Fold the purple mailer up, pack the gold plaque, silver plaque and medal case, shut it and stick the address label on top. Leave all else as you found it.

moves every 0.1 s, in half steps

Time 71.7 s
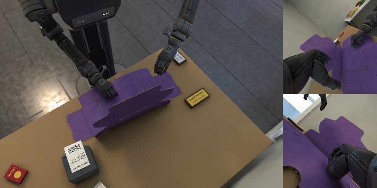C562 R468755382547573450550431447000t513537587i518545588m505537557r492535551l482534546e383723465 L524718401488593465559535573066t513500605i518422605m503422605r489421602l477422590e563667500

L469536488507508488500t500502500i500498500m500497500r500498500l500498500
L441572478515514477500
L420598471520516467500
L416602465520514463500l500498499e474620410
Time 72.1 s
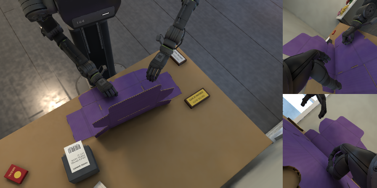C562 R468755382547573450550431447000t513537587i518545588m505537557r492535551l482534546e383723465 L515730398498597474568520570070t513502605i518420605m503419605r489419602l477420590e561679493

L413588448518510469500
L410570428516504475500
L407558414513498481500
L411550412511494485500
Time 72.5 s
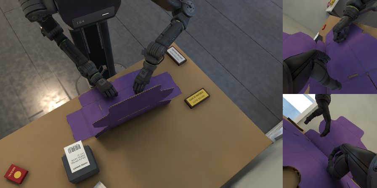C562 R468755382547573450550431447000t513537587i518545588m505537557r492535551l482534546e383723466 L502741389510598483572505570070t513502605i518420605m503419605r489419602l477418589e553699474

L436534436
L466516466502498494500
hold
hold
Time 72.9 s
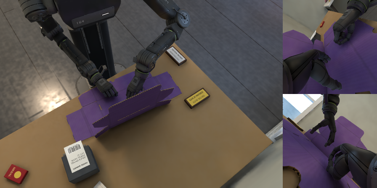C562 R468755382547573450550431447000t514537587i518545588m505537557r492535551l482534546e383723466 L494745381515598486570500571070t513502605i518420605m503419605r489419602l477418589e546706464

hold
R503496514502494500500t500491502 L498514496
R504472532504490504500t500487503i500507504m500500501r500500501l500500501 L496524494
R499466546511490511500t499477503i499518505m500500503r500500502 L494532494
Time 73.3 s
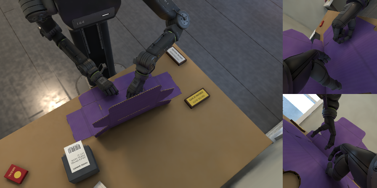C562 R469753385547575453553434447002t513529589i518550592m505537558r492535552l482534546e381723466 L494748380515598486570499571070t513502605i518420605m503419605r489419602l477418589e546706464

R491470550519492519500t499477503i498523502m500500505l500500501 L494530496
R487482549524492526500i497517500r500500502l500500501 L494530496
R485488547526494528500t500493500i497508499l500500501 L494532496
R483492545528494530500t500499499i498501499r500500502l500500501 L494534494
